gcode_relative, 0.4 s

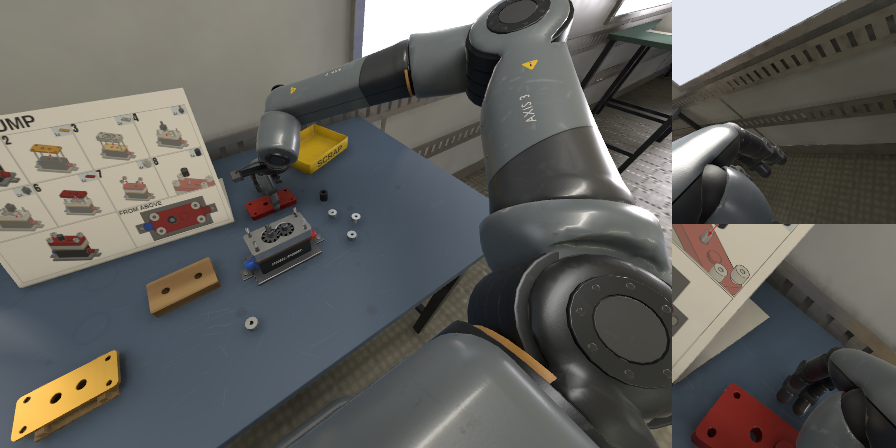R 618 -147 857, -1 0 -100, 100 2 -1, 68, tips 17 4 124, 27 88 125, 6 88 124, -13 40 66. L 313 566 1011, 0 1 -100, -70 -71 -1, 96, tips 17 13 122, 29 -106 123, 6 -107 125, -18 -107 121. Base. Camera 118 -41 1284, 57 -35 -74, -52 -85 0

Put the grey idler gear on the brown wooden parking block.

T1 G91 G1 X-44.7 Y6.1 Z75.6 A0.0 B0.0 C0.0 S33.8
T1 M100 (thumb) 0.0 13.3 0.1
T1 M100 (index) -0.9 -15.3 0.1
T1 M100 (middle) 0.0 -15.2 0.1
